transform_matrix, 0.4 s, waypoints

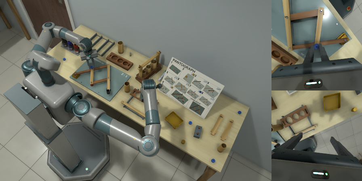R 389 -463 204, 0 0 -100, -50 -87 0, 128. L 479 160 77, 0 0 -100, -84 54 0, 23. Base. Camera -244 -871 1534, 44 34 -83, 62 -78 0
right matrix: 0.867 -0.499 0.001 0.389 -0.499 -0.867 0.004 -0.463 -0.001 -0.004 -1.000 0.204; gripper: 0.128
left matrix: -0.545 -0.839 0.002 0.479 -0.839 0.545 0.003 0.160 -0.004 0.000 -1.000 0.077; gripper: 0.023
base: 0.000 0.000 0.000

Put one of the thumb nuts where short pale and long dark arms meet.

right matrix: 0.867 -0.499 0.001 0.389 -0.499 -0.867 0.003 -0.464 0.000 -0.003 -1.000 0.204
left matrix: -0.545 -0.838 0.002 0.478 -0.838 0.545 0.003 0.161 -0.004 -0.001 -1.000 0.064; gripper: 0.012
